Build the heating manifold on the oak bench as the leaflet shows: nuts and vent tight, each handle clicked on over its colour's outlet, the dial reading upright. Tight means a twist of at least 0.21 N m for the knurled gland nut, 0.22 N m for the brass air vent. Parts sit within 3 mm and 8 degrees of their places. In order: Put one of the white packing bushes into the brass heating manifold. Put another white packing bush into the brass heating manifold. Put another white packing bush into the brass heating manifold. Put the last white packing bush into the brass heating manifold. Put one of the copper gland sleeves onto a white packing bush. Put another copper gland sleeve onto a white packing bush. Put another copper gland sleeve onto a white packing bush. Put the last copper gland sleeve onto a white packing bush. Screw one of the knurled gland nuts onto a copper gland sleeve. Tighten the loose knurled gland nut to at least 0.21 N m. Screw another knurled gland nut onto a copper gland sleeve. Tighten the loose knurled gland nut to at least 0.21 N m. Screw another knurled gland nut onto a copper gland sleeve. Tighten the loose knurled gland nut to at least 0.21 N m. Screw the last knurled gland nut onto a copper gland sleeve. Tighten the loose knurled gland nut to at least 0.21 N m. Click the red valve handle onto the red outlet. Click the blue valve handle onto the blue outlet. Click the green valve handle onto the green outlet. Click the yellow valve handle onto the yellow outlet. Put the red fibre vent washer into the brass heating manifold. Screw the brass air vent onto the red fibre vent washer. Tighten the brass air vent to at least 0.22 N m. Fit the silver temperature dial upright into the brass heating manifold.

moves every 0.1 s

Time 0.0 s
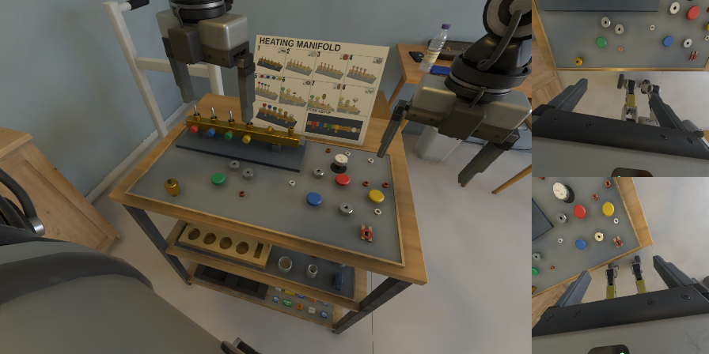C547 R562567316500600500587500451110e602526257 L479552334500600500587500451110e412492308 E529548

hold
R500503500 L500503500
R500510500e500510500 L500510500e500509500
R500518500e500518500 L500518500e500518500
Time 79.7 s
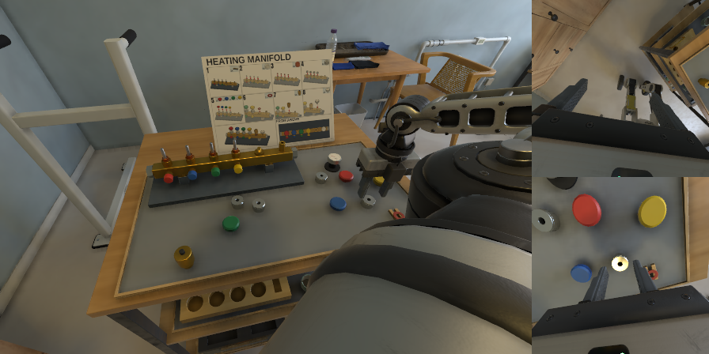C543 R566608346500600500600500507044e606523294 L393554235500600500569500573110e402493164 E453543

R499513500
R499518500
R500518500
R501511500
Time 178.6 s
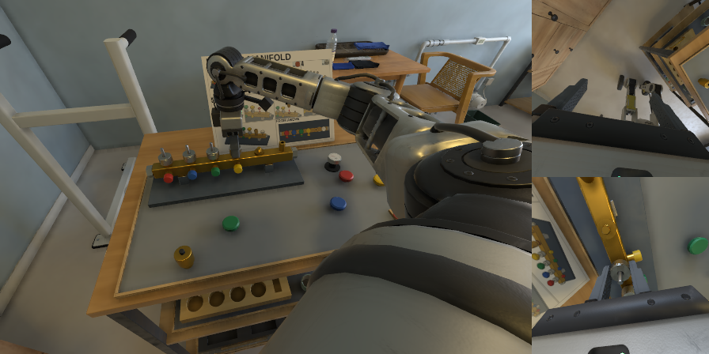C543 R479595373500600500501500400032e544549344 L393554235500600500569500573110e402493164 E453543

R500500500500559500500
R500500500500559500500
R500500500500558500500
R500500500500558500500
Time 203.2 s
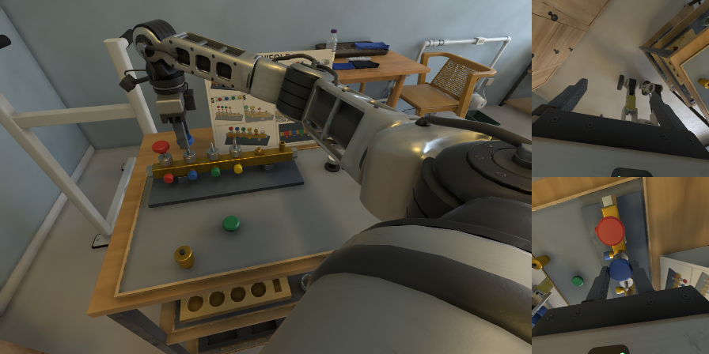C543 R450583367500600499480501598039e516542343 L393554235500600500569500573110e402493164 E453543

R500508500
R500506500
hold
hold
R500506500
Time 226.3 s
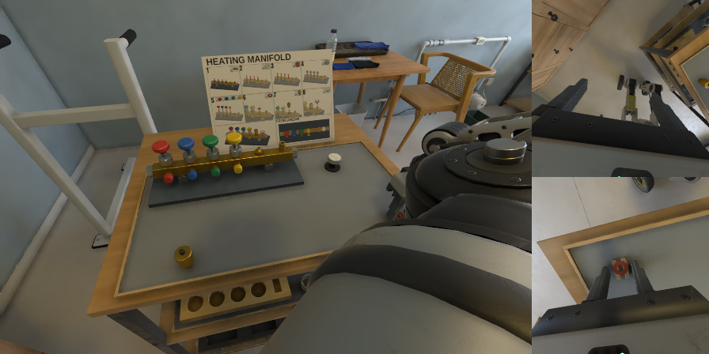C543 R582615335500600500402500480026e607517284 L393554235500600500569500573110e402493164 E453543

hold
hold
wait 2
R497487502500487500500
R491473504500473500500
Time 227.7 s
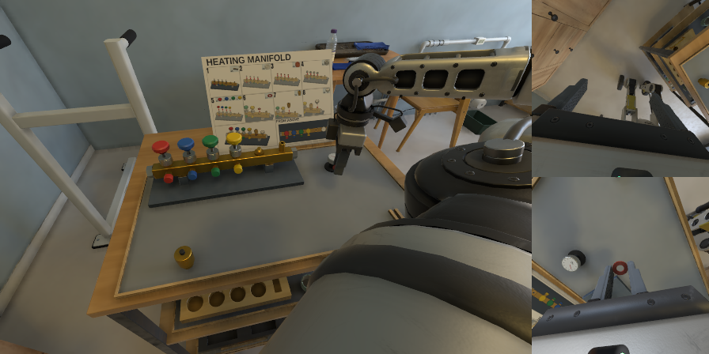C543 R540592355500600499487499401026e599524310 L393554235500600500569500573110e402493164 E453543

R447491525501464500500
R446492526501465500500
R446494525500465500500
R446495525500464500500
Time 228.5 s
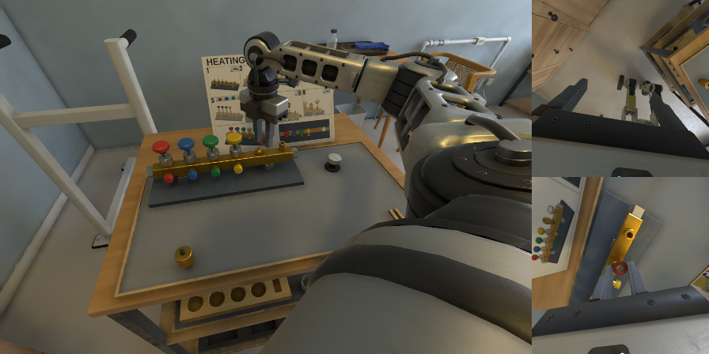C543 R497589376500600499579499439026e561540341 L393554235500600500569500573110e402493164 E453543

R487505506501486500500
hold
hold
hold
hold
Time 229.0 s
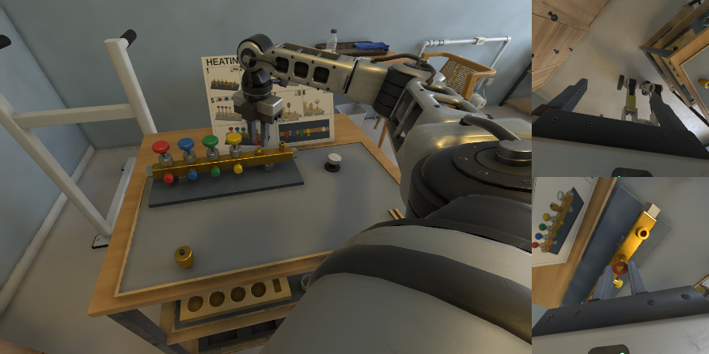C543 R495590377500600500584500445026e558541342 L393554235500600500569500573110e402493164 E453543

R500504500
R500509500
R500511500
R500510500
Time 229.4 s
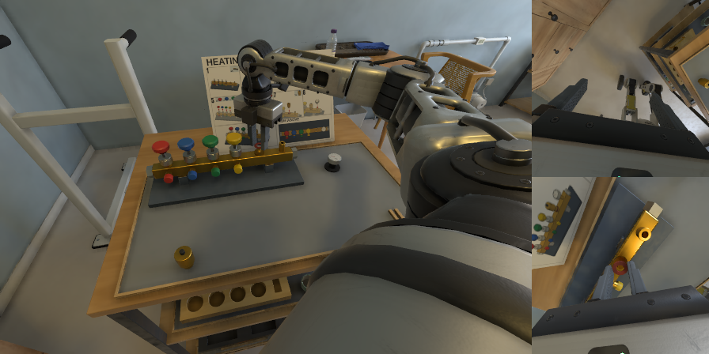C543 R495593377501600500584500445026e558542342 L393554235500600500569500573110e402493164 E453543

R500509500
R500508500
R500508500
hold
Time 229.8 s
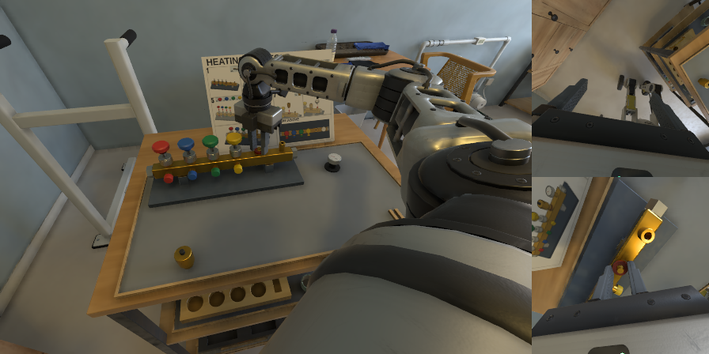C543 R495597377501600500584499445026e558543342 L393554235500600500569500573110e402493164 E453543

hold
R501499500500500501514
hold
R500500500
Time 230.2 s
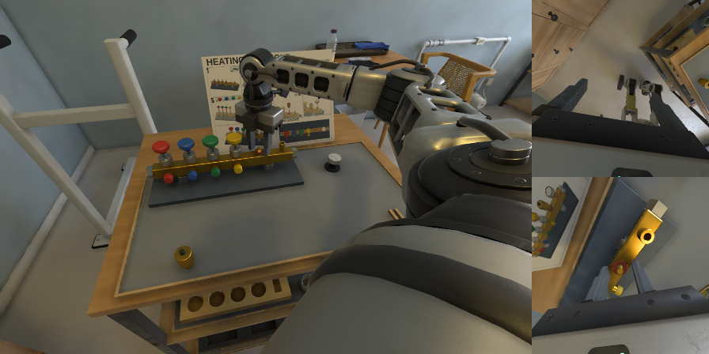C543 R495596377500600500584500445040e558543342 L393554235500600500569500573110e402493164 E453543

hold
hold
hold
R500484500500499500500
R500467500
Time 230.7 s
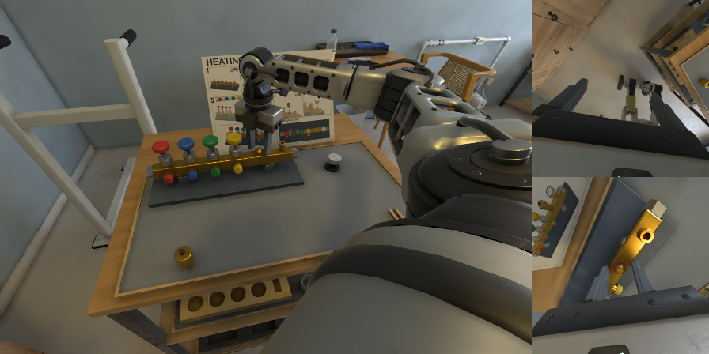C543 R495594377500600500584500446040e558542342 L393554235500600500569500573110e402493163 E453543

R498452497500498500500
R495444491
R487451476500498499500
R479465459499498499500
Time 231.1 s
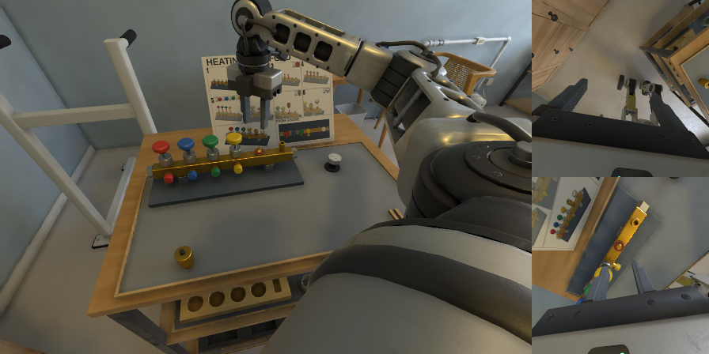C543 R492572371500600500585500448040e555537343 L393554235500600500569500573110e402493164 E453543

R474482449499498500500e486494504
R472497444500498500500e486492504
R471508442500498500500e482495504
R471514443499498500506
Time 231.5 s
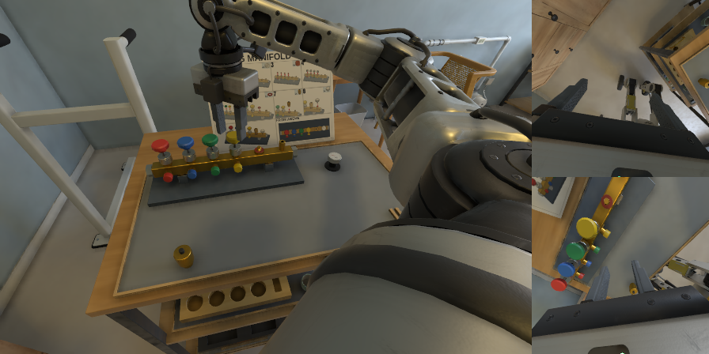C543 R480567348500600501587500451040e549533345 L393553235500600500569500573110e402493164 E453543

R471519444499498500500
R472524445499498500500
R473528447499498500500
R475533449499498500500
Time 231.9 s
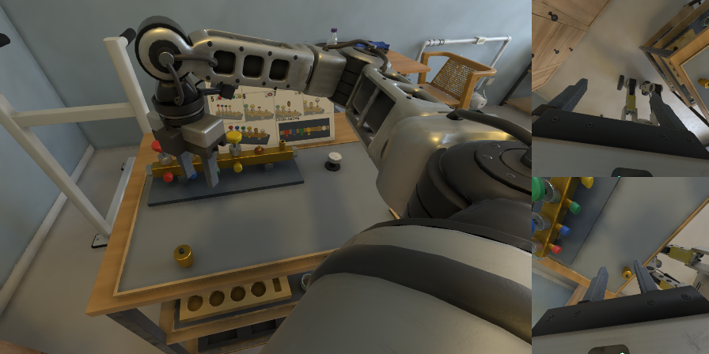C543 R468577324501600500588500453046e534538346 L393553235500600500569500573110e402493164 E453543

R477538453500498501500
R480541460500498501500
R486537473499498500500
R493529487
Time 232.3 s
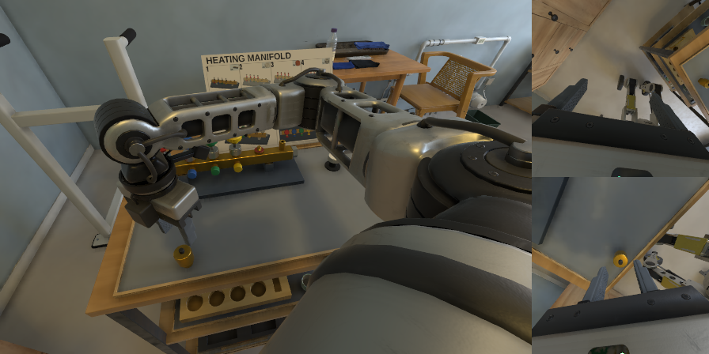C543 R459594307501600500590499456046e521546343 L393553235500600500569500573110e403493164 E453543

R498516495500499501500
hold
R500500500
hold
R500501501
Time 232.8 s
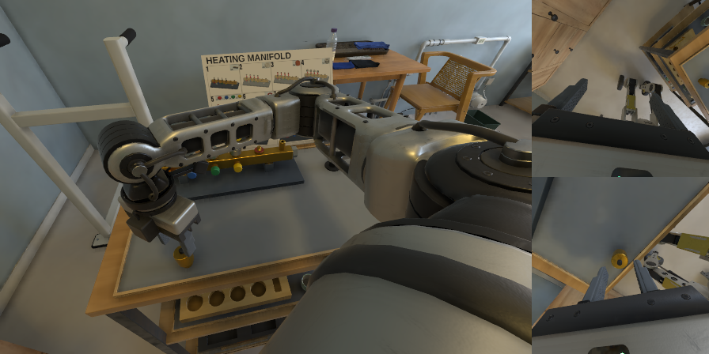C543 R458598305500600500590500457046e520549343 L393553235500600500569500573110e402493164 E453543

R500506501
R499512502
R499515501
R500515500
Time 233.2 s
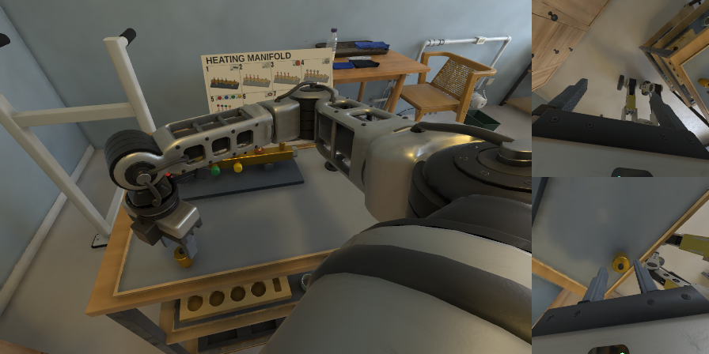C543 R458603306500600500590500457046e521551342 L393553235500600500569500573110e402493164 E453543

R500515500
R500515500
R500509500
R500503500
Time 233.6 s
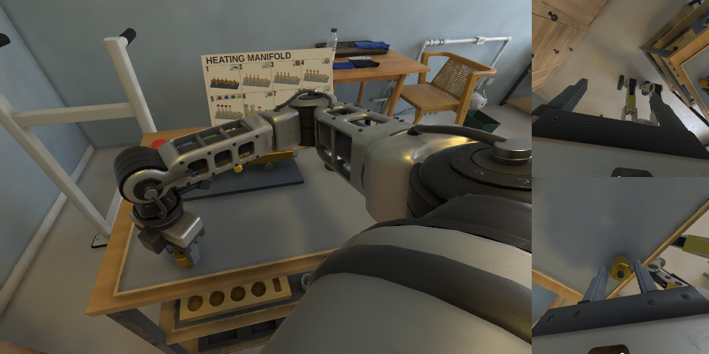C543 R458609306500600500590500457046e521553342 L393553235500600500569500573110e402493164 E453543

hold
hold
R500500500500500500483
hold
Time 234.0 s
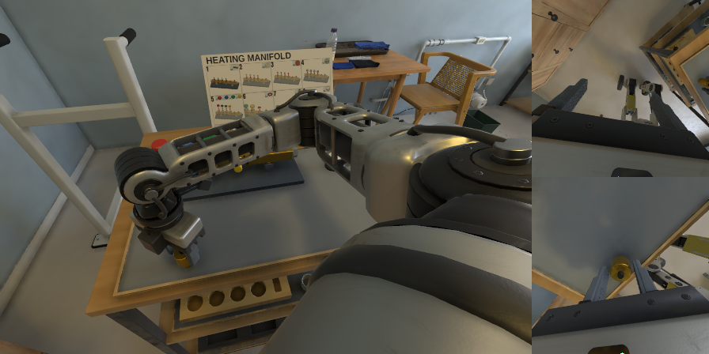C543 R458609306500600500590500457033e521553342 L393553235500600500569500573110e402493164 E453543

R500501500
hold
hold
R500501500500500500494
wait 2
R502487505500493500500
R506472511500485500500
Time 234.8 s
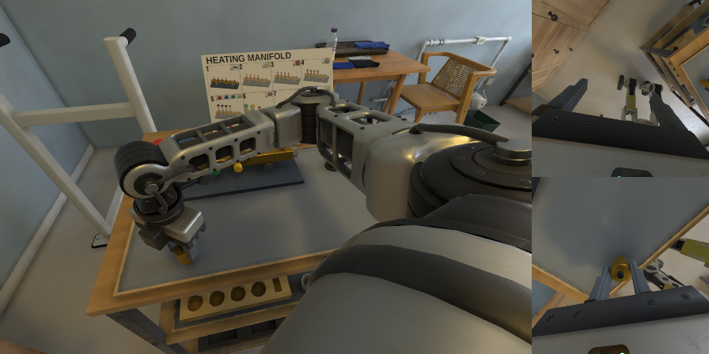C543 R459605307500600500593500464033e522552342 L393553235500600500569500573110e403493164 E453543

R513462525500480500500
R519459538500479499500
R523460545500479499500
R524464548500479500500
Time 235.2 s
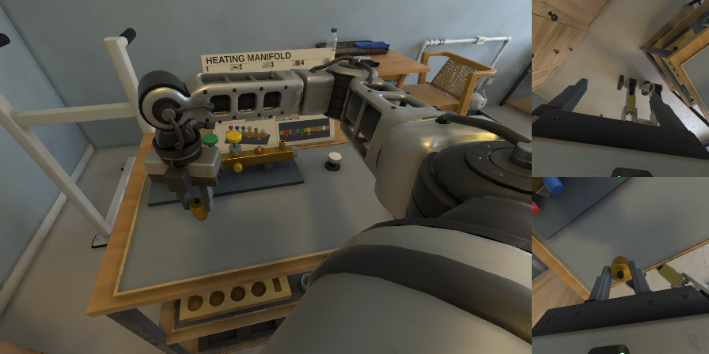C543 R468588324500600500600500495033e534542345 L393553235500600500569500573110e402493164 E453543

R525467550500479500500
R526469551500478500500
R527472552500478500500e527484497
R527476553500478500500
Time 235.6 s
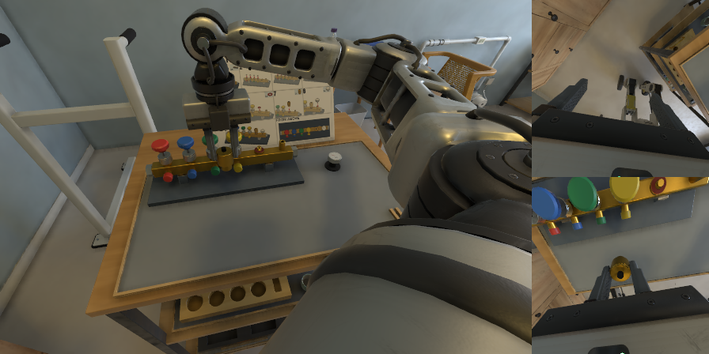C543 R479575347500600499596501527033e549535345 L393553235500600500569500573110e402493164 E453543

R528481554501478499500
R528487555501479499500
R527501554501479500500
R525516549501479500500
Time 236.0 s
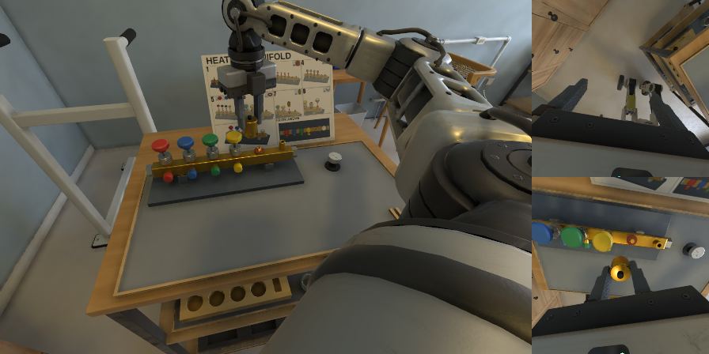C543 R492572371500600499582501557033e556533343 L393553235500600500569500573110e402493164 E453543

R517525532501481500500
R507526514501485500500
R501517504501492499500
hold
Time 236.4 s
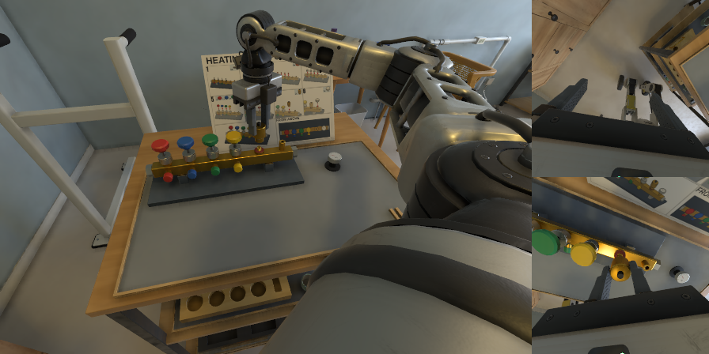C543 R495581377500600500571500570033e558536343 L393553235500600500569500573110e402493164 E453543

R499501500500499500500
hold
hold
R499505499500498500500
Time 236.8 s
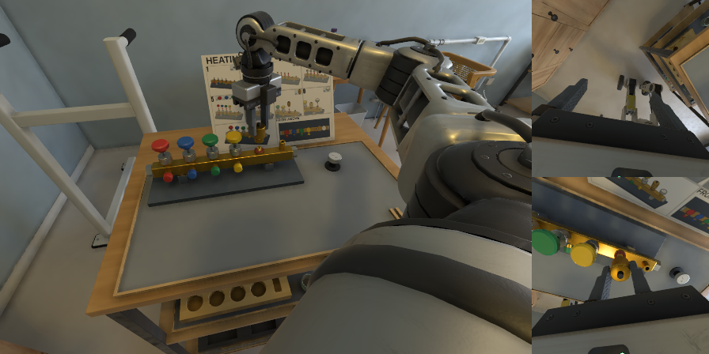C543 R495581377500600500570500571033e557536343 L393553235500600500569500573110e402493164 E453543

R499510499500496500500
R500511500500496500500
R500509500500496500500
R500506500500495500500
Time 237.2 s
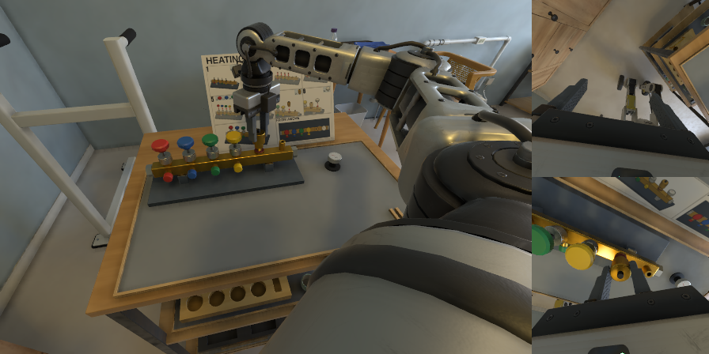C543 R495586377500600500565500576033e558537342 L393553235500600500569500573110e402493164 E453543

R500503500500495500500
R500501500
hold
hold
R500500500500525500500
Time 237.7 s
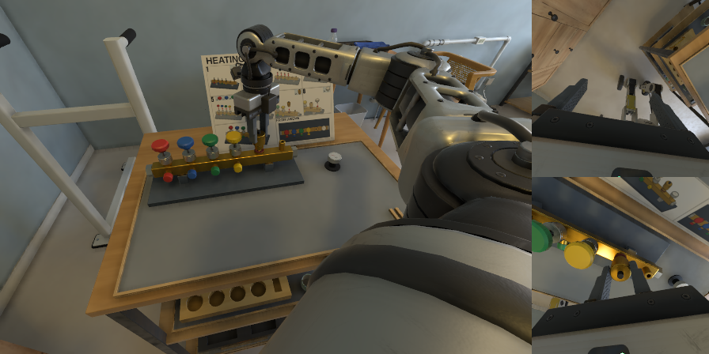C543 R495586377500600500563500578033e558537343 L393553235500600500569500573110e402493164 E453543

R500500500500549500500
R500500500500557500500e500498500
R500500500500558500500
R500500500500559500500
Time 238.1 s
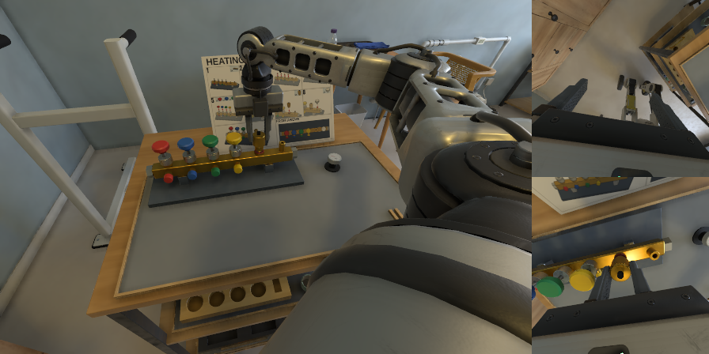C543 R495587377500600500600500508033e558538342 L393554235500600500569500573110e402493164 E453543

R500500500500559500500
R500500500500558500500
R500500500500558500500
R500500500500559500500
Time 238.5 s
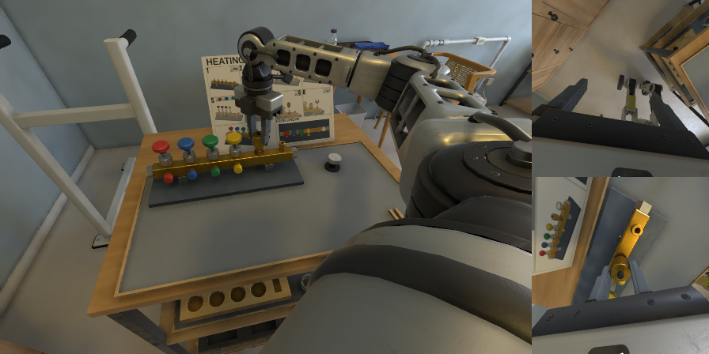C543 R495587377500600500569500427033e558539342 L393554235500600500569500573110e402493164 E453543

R500500500500559499500e500498500
R500500500500559499500
R500500500500558500500
R500500499500558500500
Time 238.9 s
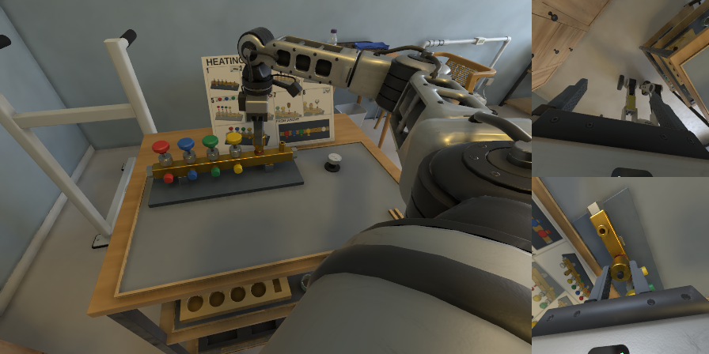C543 R495587377500600500486500401033e558538342 L393554235500600500569500573110e402493164 E453543

R500500499500559500500
R499500500500559500500
R499500500500558500500
R499500500500558500500
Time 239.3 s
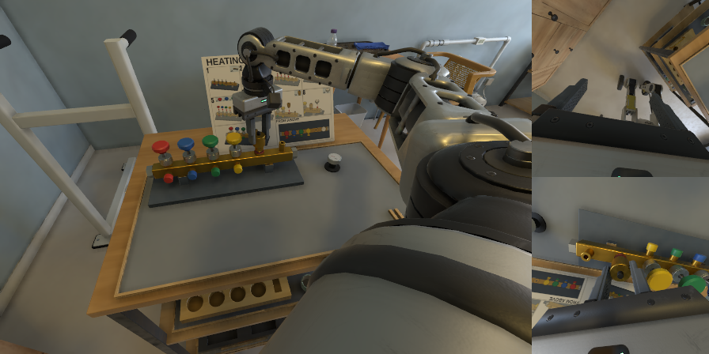C543 R495587377500600500414500449033e558539342 L393554235500600500569500573110e402493164 E453543

R499500500500559500500e500499500
R499500500500559500500
R499500500500558500500
R499500500500558500500
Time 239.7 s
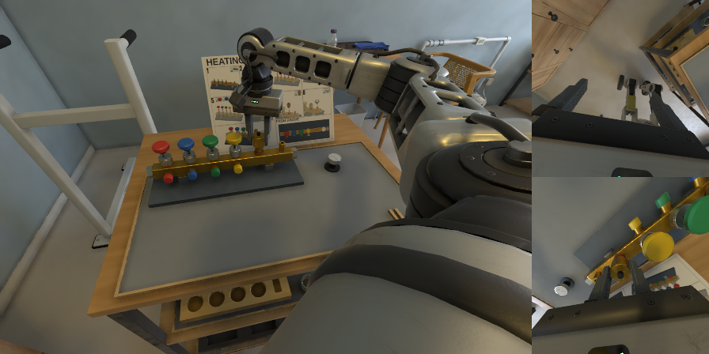C543 R495587377500600500406500535033e558539342 L393554235500600500569500573110e402493164 E453543

R499500500500559500500
R499500500500559500500e500499500
R499500500500558500500
R499500500500558500500
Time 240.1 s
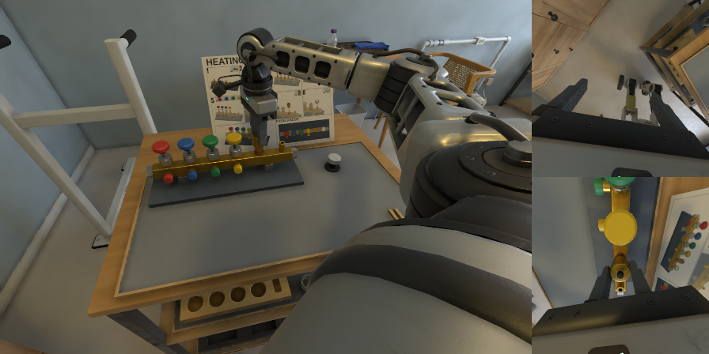C543 R495587377500600500468500595033e558539342 L393554235500600500569500573110e402493164 E453543

R500500500500554500500
R500500500500534500500
R499500500500512500500
hold
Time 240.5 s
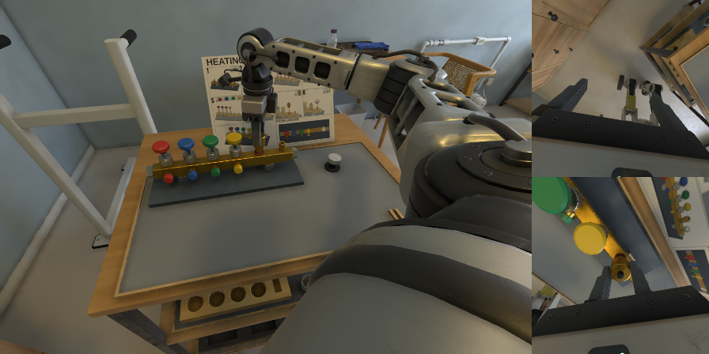C543 R495588377500600500520500598033e558540342 L393554235500600500569500573110e402493164 E453543

hold
R500501500500475500510
R500501500500450500500
R500501500500442500500
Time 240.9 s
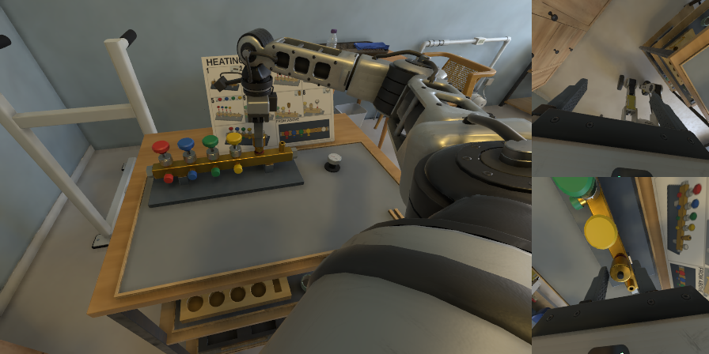C543 R495588377500600500483500599043e558540342 L393554235500600500569500573110e402493164 E453543

R501501500500442500500e502495500
R501500500500441500500
R500499500500441500500
R500500500500442500500
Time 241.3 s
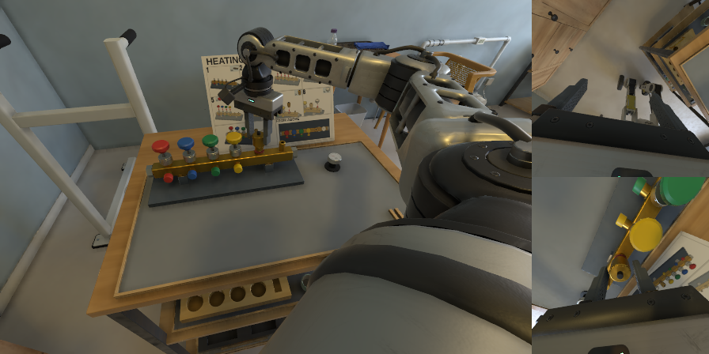C543 R495587377500600500413500548043e558538342 L393554235500600500569500573110e402493164 E453543

R500501500500442500500
R500500500500441500500
R500500500500441500500
R500500500500442500500
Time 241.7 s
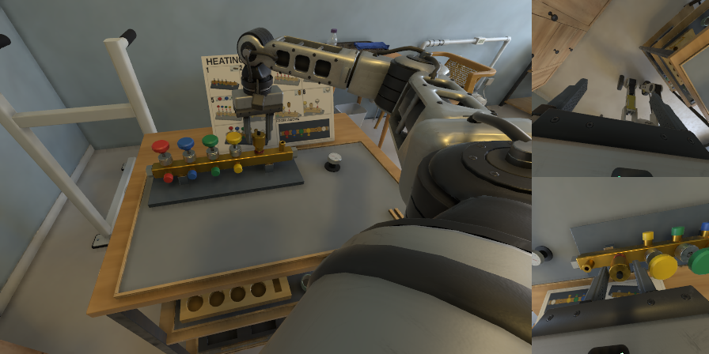C543 R495587377500600500407500462043e558539342 L393554235500600500569500573110e402493164 E453543

R500500500500442500500
R500500500500441500500
R500500500500441500500
R500500500500441500500
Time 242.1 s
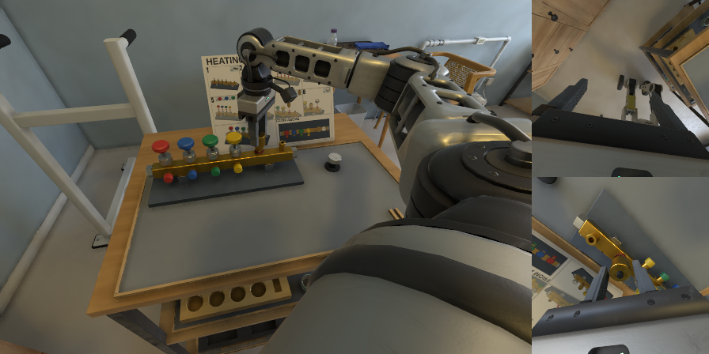C543 R495587377500600500472500404043e558539342 L393554235500600500569500573110e402493164 E453543

R500500500500442500500e501496500
R500500500500442500500
R501500500500441500500
R500500500500441500500
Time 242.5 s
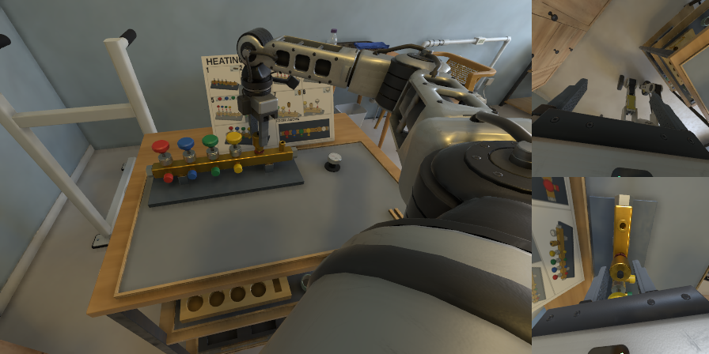C543 R495587377500600500557500418043e558538342 L393554235500600500569500573110e402493164 E453543

R500500500500442500500
R500500500499442500500
R500500501499441500500
R500500500500441500500
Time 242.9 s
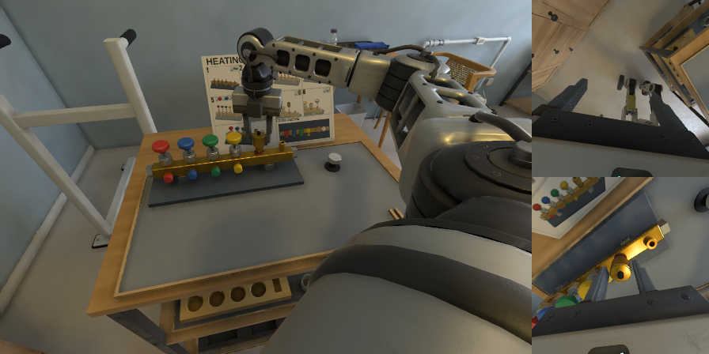C543 R495587377500600499600500494043e558538342 L393554235500600500569500573110e402493164 E453543

R500500500500450500486
R500500500500491500500
R500500500500535500500e501496500
R500500500500555500500
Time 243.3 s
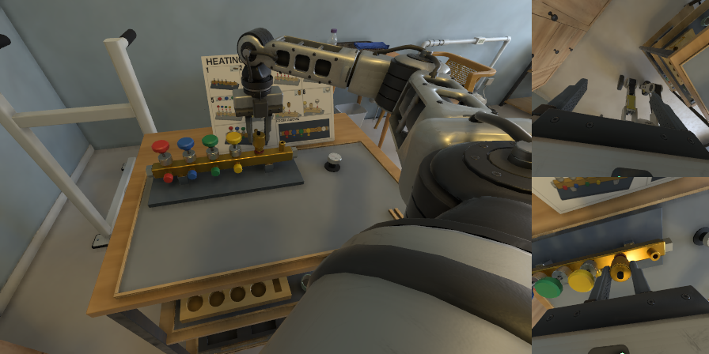C543 R495588377500600500600500509033e558538342 L393554235500600500569500573110e402493164 E453543

R500500500500559500494
R500500500500559500500
R500500500500559500500
R500500500500559500500
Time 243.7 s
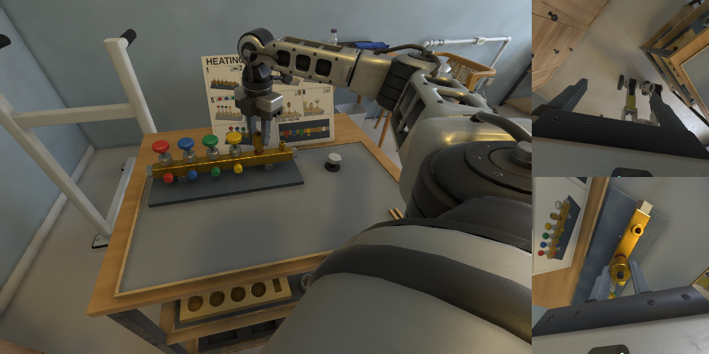C543 R495588377500600500569500428033e558538342 L393554235500600500569500573110e402493164 E453543

R500500500500558499500
R500500500500558499500
R500500500500559500500
R500500500500559500500
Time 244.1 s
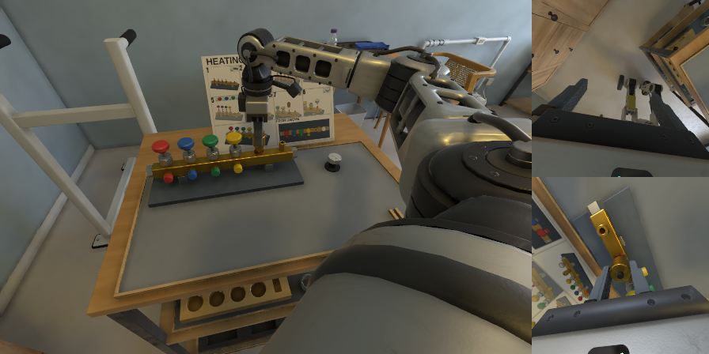C543 R495588377500600500487500401033e558539342 L393554235500600500569500573110e402493164 E453543

R500500500500559500500
R500500500500559500500e500499500
R500500500500559500500
R500500500500558500500
